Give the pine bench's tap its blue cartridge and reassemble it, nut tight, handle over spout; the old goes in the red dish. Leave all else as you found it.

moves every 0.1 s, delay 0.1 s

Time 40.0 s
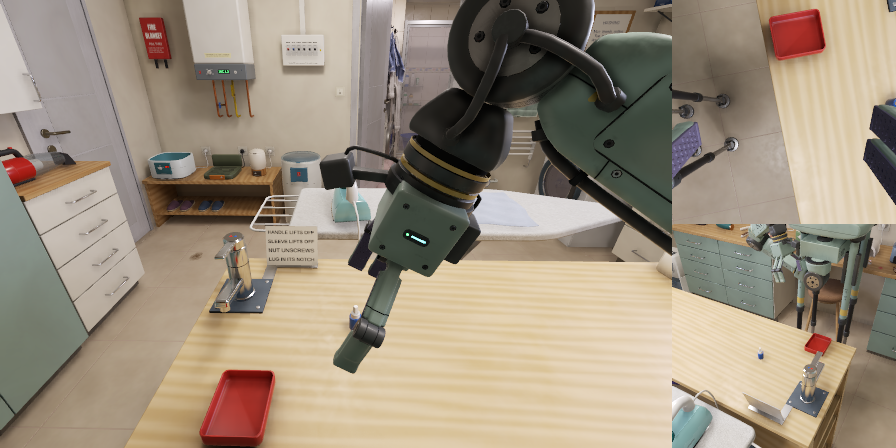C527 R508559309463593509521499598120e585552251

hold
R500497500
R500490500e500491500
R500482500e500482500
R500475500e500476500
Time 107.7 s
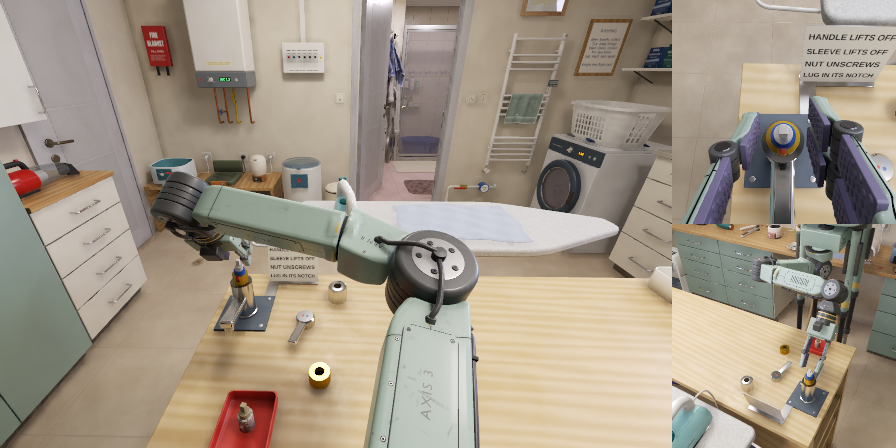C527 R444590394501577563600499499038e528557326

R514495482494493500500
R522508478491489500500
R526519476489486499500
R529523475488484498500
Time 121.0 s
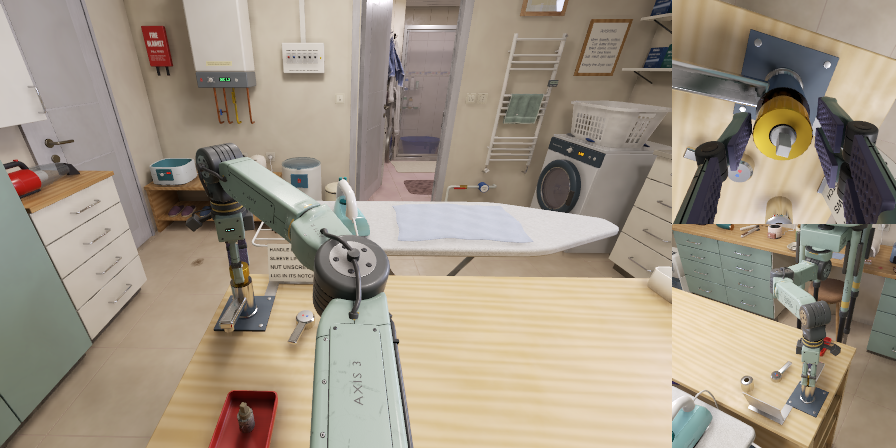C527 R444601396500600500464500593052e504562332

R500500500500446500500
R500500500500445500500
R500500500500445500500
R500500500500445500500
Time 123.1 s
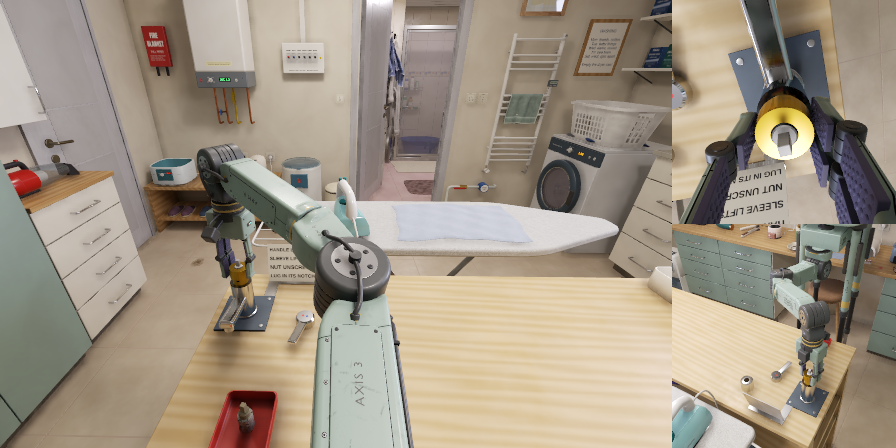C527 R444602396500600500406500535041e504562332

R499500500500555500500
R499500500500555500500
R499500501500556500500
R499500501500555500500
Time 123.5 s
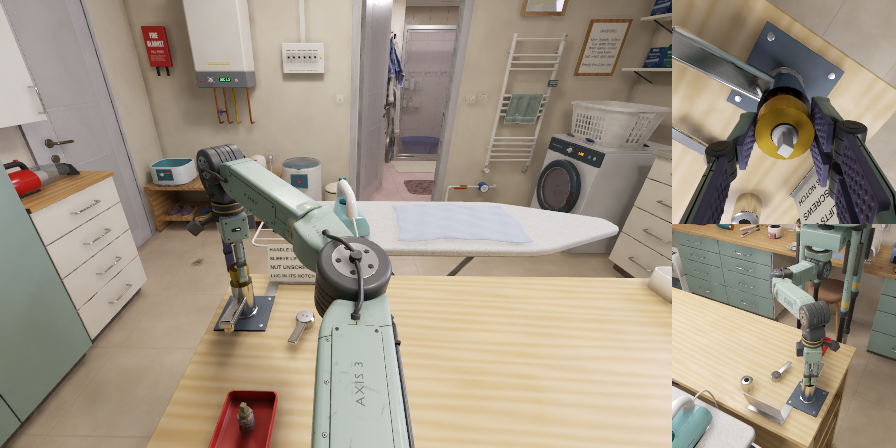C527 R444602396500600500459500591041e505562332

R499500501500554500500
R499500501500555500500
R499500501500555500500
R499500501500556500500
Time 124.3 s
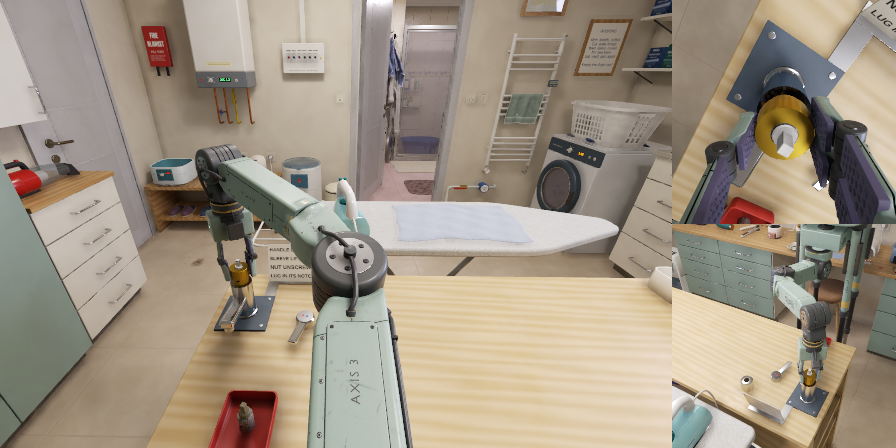C527 R444602395501600499590500543041e504560331

R500500502501555500500
R500500502501555500500
R500500502501556500500
R500500502501555500500
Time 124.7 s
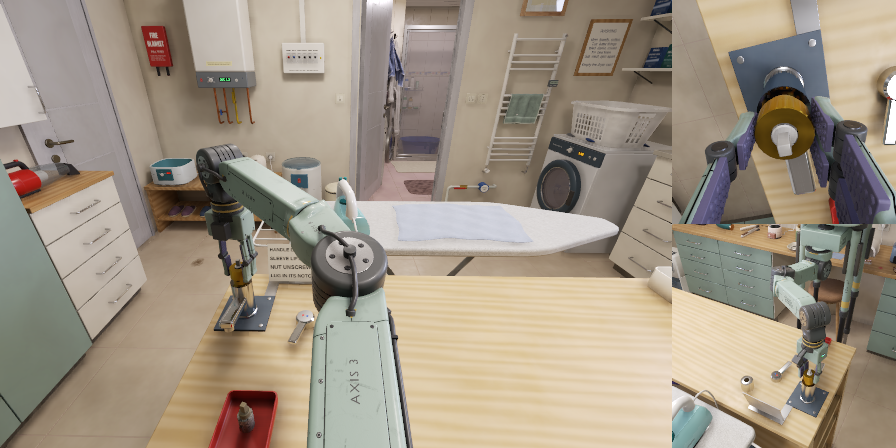C527 R444602395500600499594500466041e504560331

R500500501501556499500
R500500501501555499500
R500500501500555499500
R501500501500555500500
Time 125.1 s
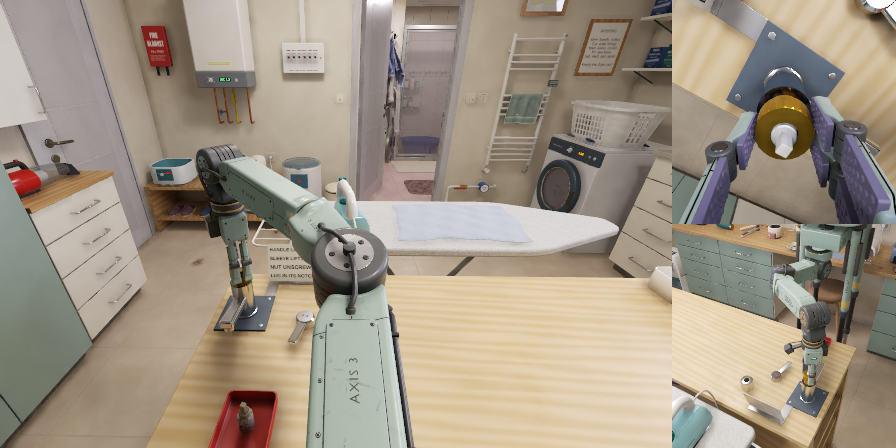C527 R444602396500600500543500410041e504558331

R500500501500556500500
R500500501500552500500
R500500500500534500500
R500500500500514500500
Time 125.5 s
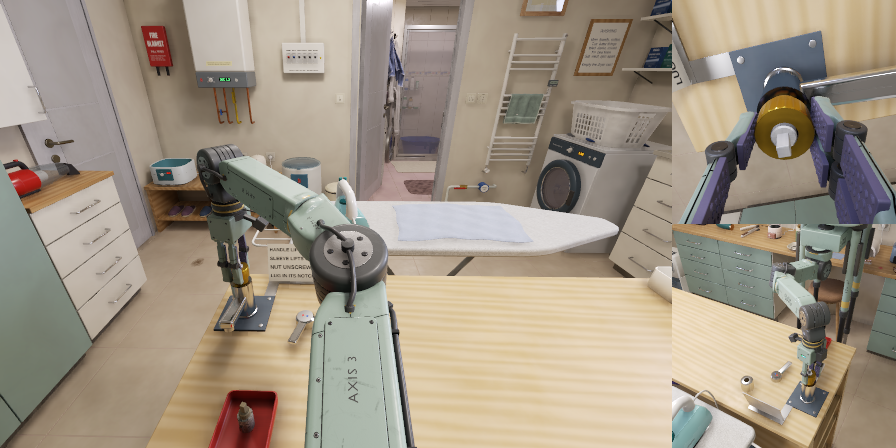C527 R444602396500600500469500405041e504557330

hold
hold
R500500500500499500510
R500500500500496500500
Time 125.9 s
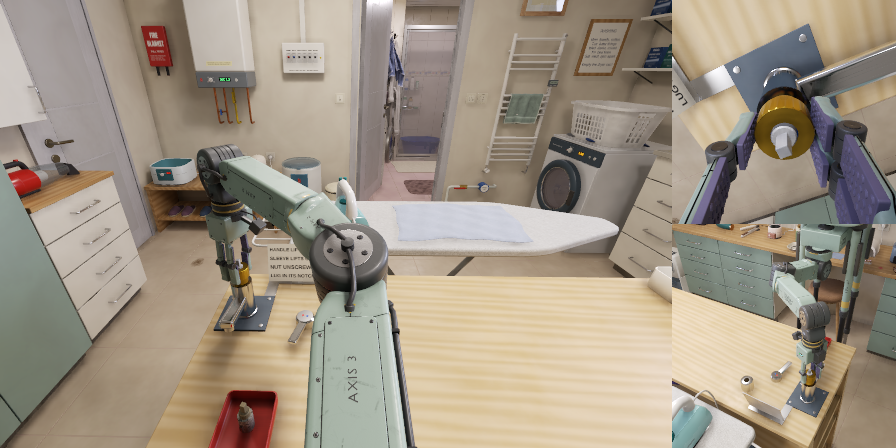C527 R444602396500600500457500410041e504556330

R500500500500486500500
R500500500500473500500
R500500500500460500500
R500500500500451500500
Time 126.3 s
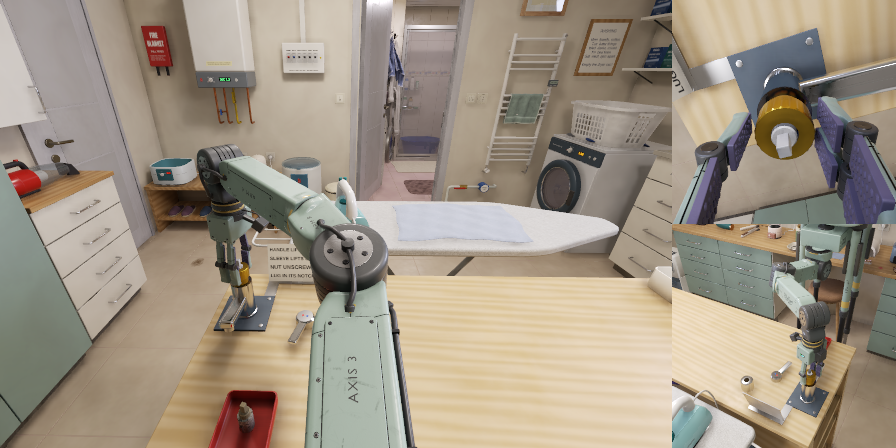C527 R444602396500600500475500403051e504557330

R500500500500446500500
R500500500500444500500
R500500500500445500500
R500499500500445500500
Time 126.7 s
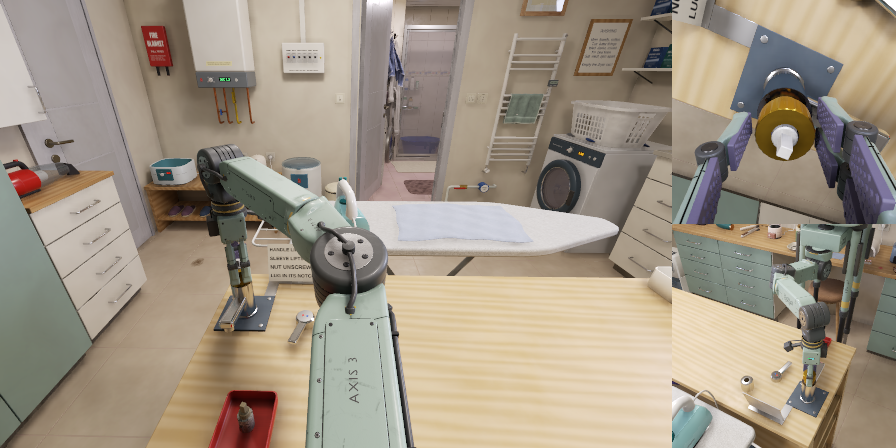C527 R444602396500600499546500411051e504558331

R500500500500446500500
R500500500500445500500
R500501500500445500500
R500500500501446500500
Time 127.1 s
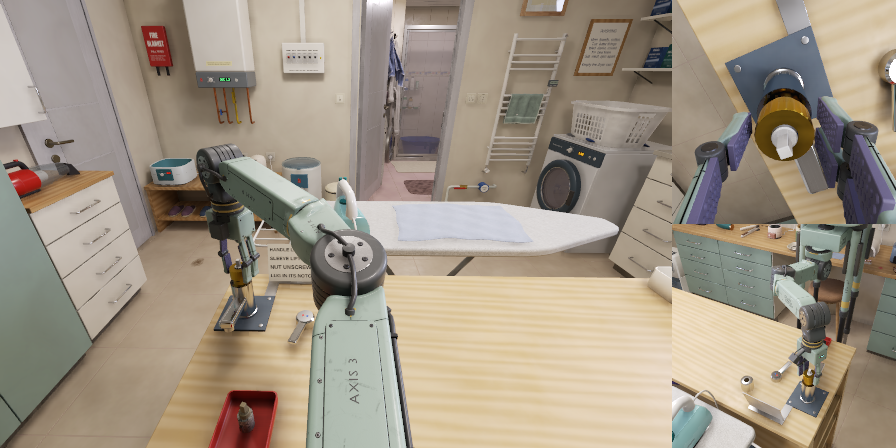C527 R444602396500600499595499470051e504559331

R500500500500444500500
R500499500500444500500
R499500500500444500500
R500500500500445500500
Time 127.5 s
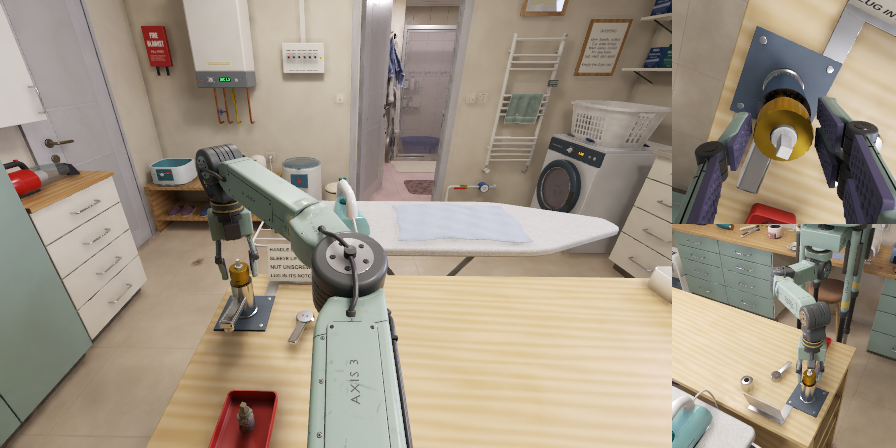C527 R444602396501600500589500546051e504560331

R501500500500445500500
R500500500500445500500
R500500500500444500500
R500500500500445500500
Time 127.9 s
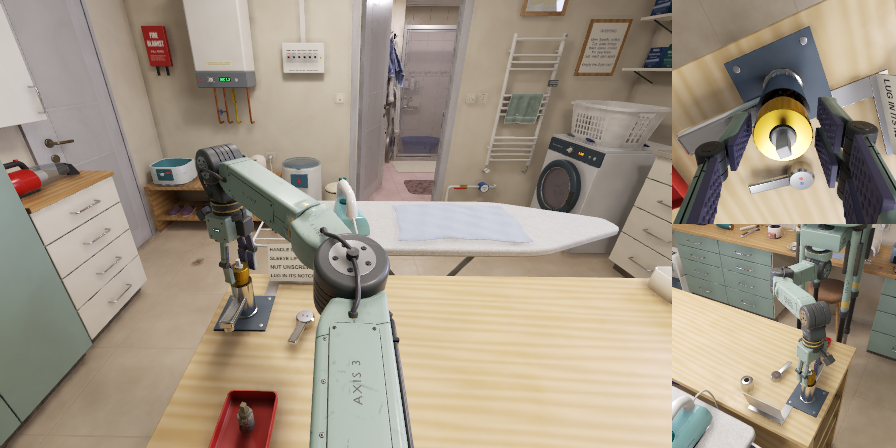C527 R444602396500600500531499595051e504561331

R500500500500445500500
R500500500500445500500
R500500500500445500500
R500500500500446500500
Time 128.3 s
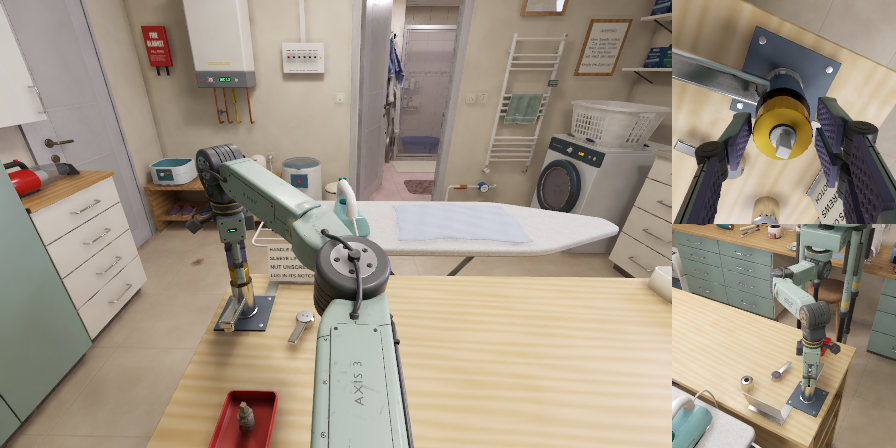C527 R444602396500600500455500589051e504562332

R500500500500445500500
R500500500500444500500
R500500500500445500500
R500500500500445500500
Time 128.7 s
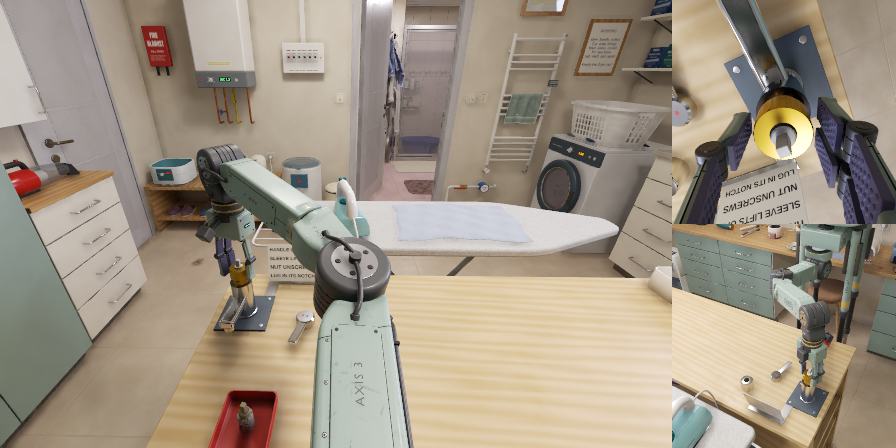C527 R444602396500600500405499532051e505563332

R499500500500445500500
R500500500500448500500
R500500500500466500500
R501500500500487499500
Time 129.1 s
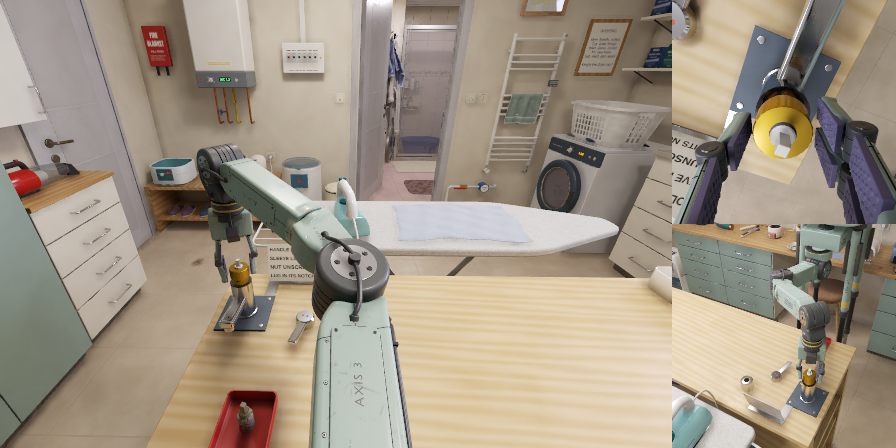C527 R444602396499600500410499457051e504563332

R500500500
hold
R500500500500501500460
R500500500500501500460
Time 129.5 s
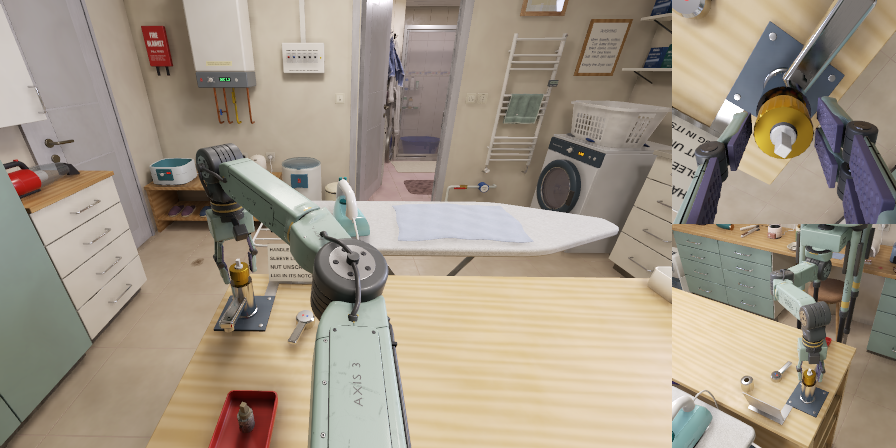C527 R444602396500600500415500447051e504563332

R500500500500504500460
R500500500500514500460
R500500500500527501460
R500500500500540501490
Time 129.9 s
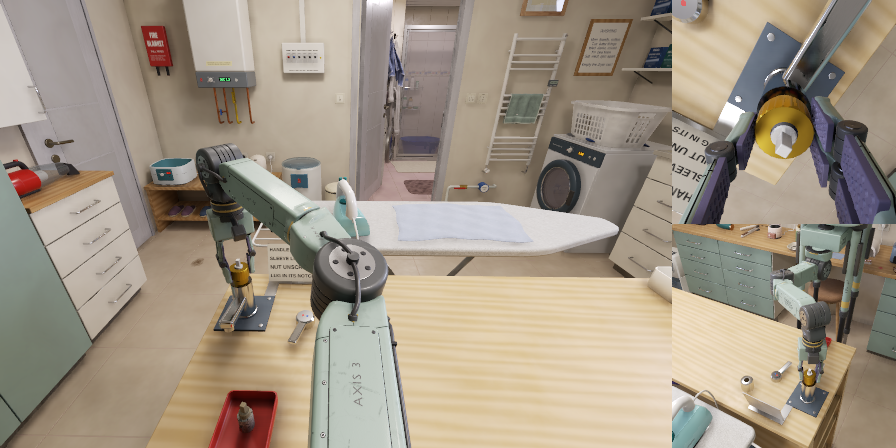C527 R444602396500600500411500454042e504563332

R500500500500549500490
R500500500500554500490
R499500500500556500500e500502500
R499500500500556500500
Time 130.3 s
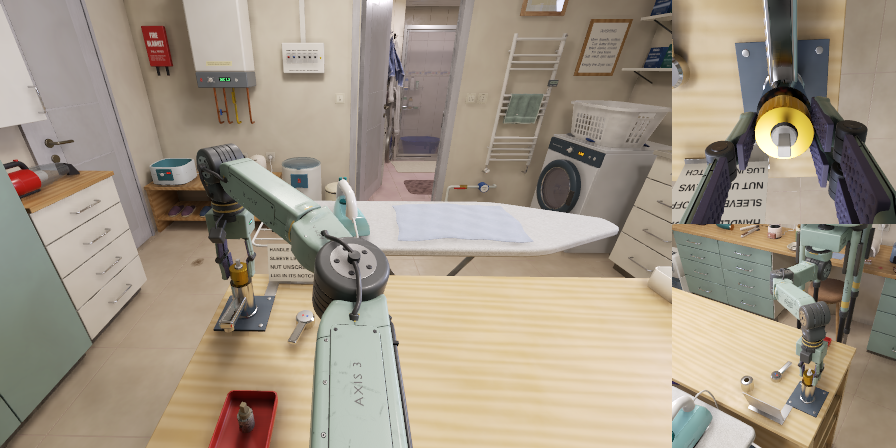C527 R444602396500600500401500516041e504562332

R499500500500555500500
R499500500500556500500
R499500500500555500500
R499500500500555500500
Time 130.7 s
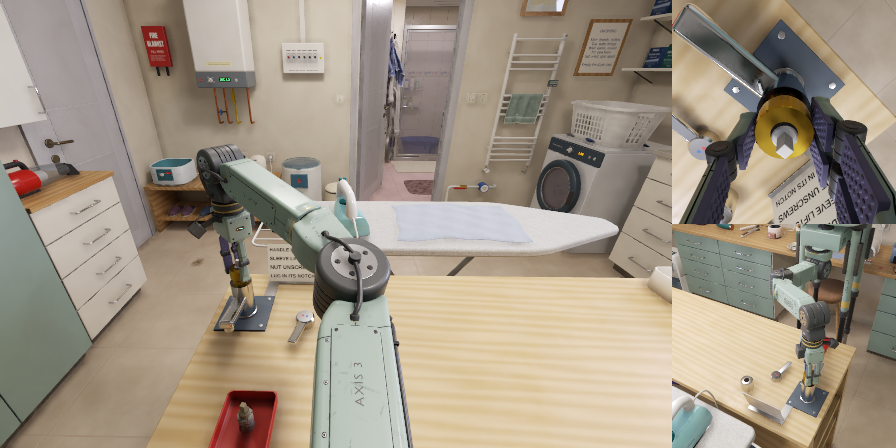C527 R444602396500600500442500581041e504563332

R499500501500554500500
R499500501500555500500
R499500501500556500500
R499500501500555500500
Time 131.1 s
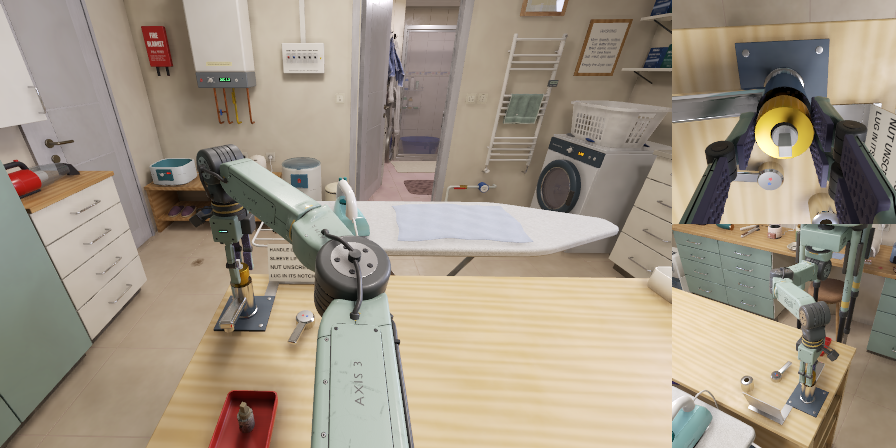C527 R444602396500600500516500599041e505562332

R499500501500555500500
R499500501500555500500
R499500502500555500500
R499500502500555500500
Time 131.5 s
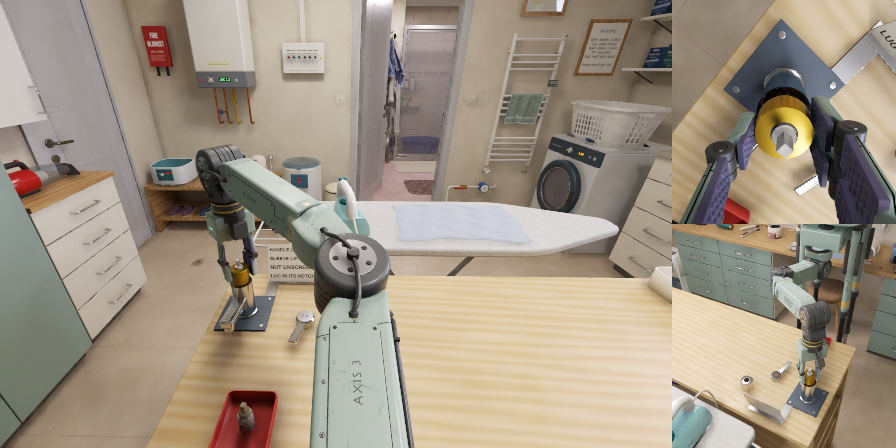C527 R444602395500600500581500558041e504561331

R499500502501555500500
R499500502501555500500
R500500502501554500500
R500500502501555500500
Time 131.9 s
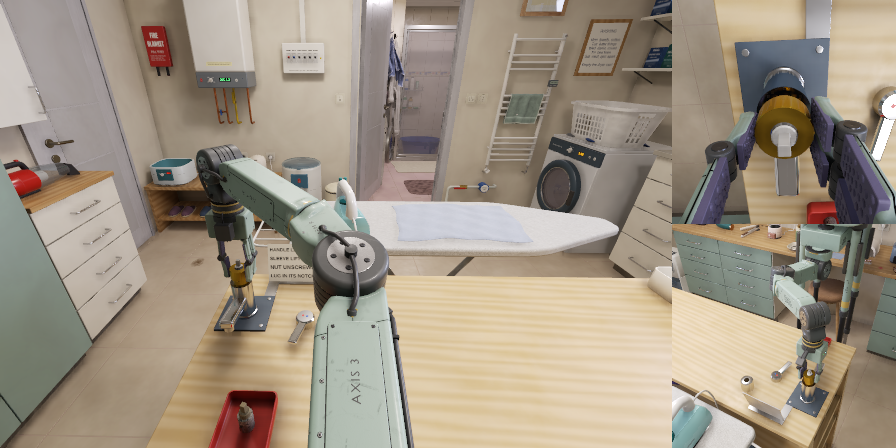C527 R444602395500600499599500484041e504560331

R500500502500556500500
R500500501500555500500e500500500
R500500501500554499500
R500500501500555499500
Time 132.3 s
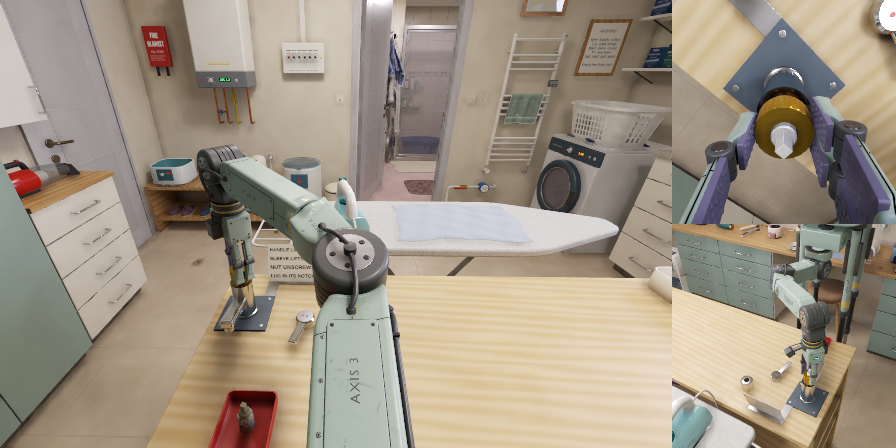C527 R444602396500600500560500420041e504559331

R500500501500555499500
R500500501500556500500
R500500501500552500500
R500500501500534500500
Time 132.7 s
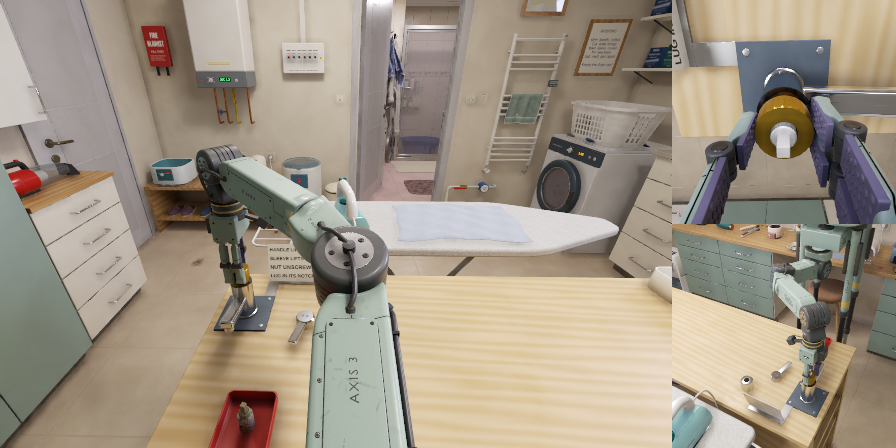C527 R444602396500600500486500401041e504557330

hold
R500500500500502500500
hold
hold
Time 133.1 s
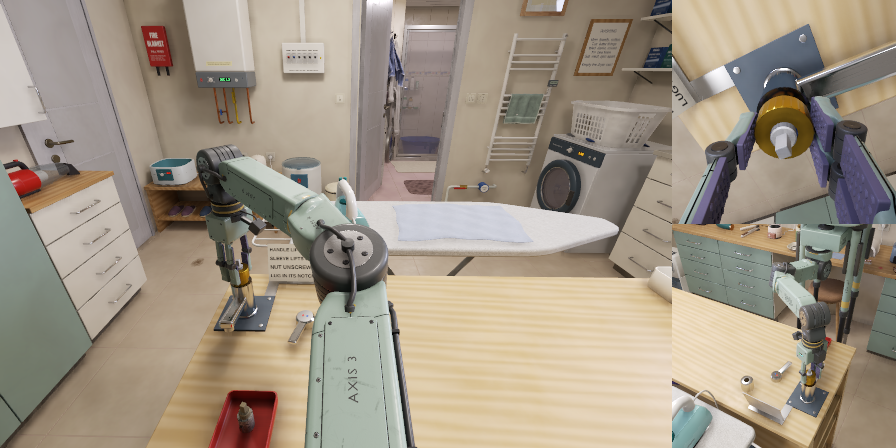C527 R444602396500600500457500410041e504557330

R500500500500499500510
R500500500500496500500
R500500500500486500500
R500500500500473500500
R500500500500460500500
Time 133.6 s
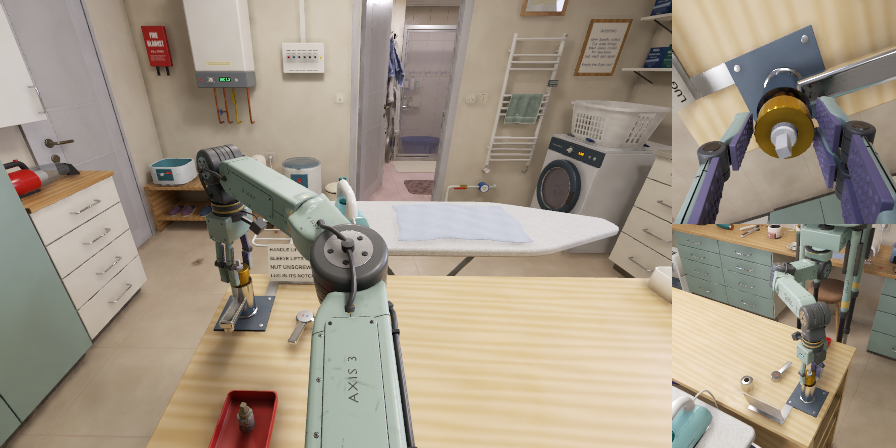C527 R444602396500600500464500407052e504557330

R500500500500450500500
R500500500500446500500
R500500500500445500500
R500500500500445500500
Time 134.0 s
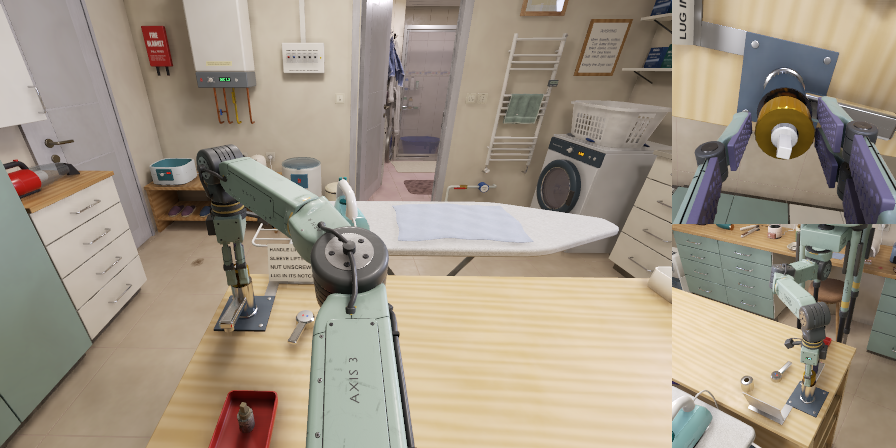C527 R444602396500600500528500404051e504558331

R500500500500445500500
R500501500500444500500
R500501500500444500500
R500500500500445500500
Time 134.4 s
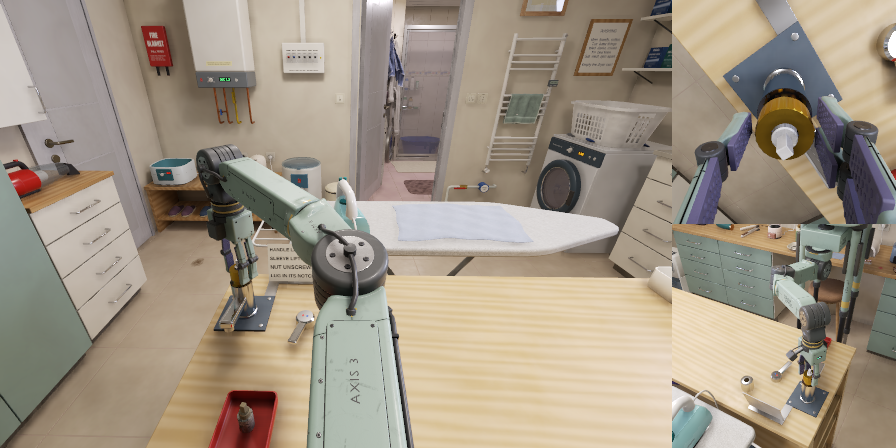C527 R444602396500600500587500451051e504559331

R500499500500445500500
R500500500500444500500
R500500500500445500500
R500500500500445500500
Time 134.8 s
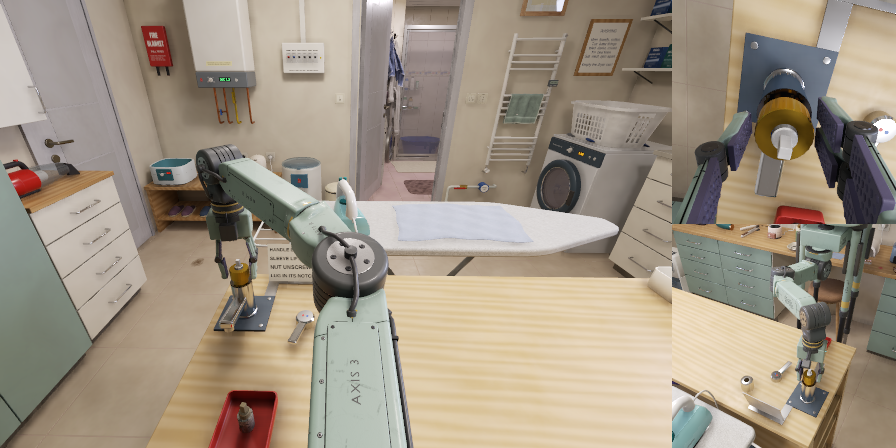C527 R444602396500600500596500527051e504560331

R500500500500445500500
R500500500500445500500
R500500500500446500500
R500500500500445500500
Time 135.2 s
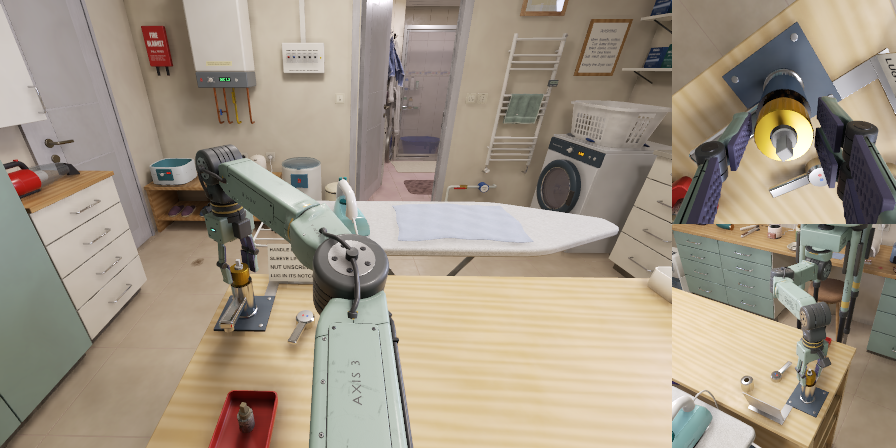C527 R444602396500600500549500587051e504561331

R500500500500444500500
R500500500500444500500
R500500500500445500500
R500500500500445500500
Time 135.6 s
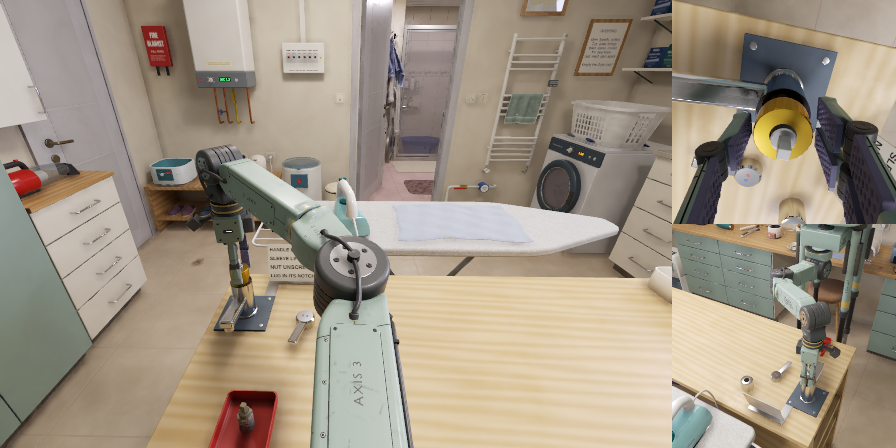C527 R444602396500600500474500596051e504562332

R500500500500445500500
R500500500500446500500
R500500500500445500500
R500500500500445500500
